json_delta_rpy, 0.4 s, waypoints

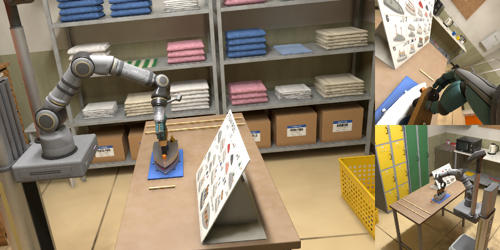R 506 -41 154, 0 0 -100, -18 -98 0, 31, tips 13 18 104, 20 61 105, 6 61 105. Base. Camera 641 -1437 728, -2 93 -36, 100 -1 -9

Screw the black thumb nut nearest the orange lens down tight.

{"arm": {"position": {"x": -1.1, "y": 0.5, "z": -0.1}, "rotation": {"roll": 0.0, "pitch": 0.1, "yaw": 57.0}, "thumb": {"thumb_x": 0.0, "thumb_y": 0.1, "thumb_z": 0.0}, "index": {"index_x": -0.3, "index_y": 0.7, "index_z": 0.5}, "middle": {"middle_x": 0.0, "middle_y": 0.1, "middle_z": 0.0}}}
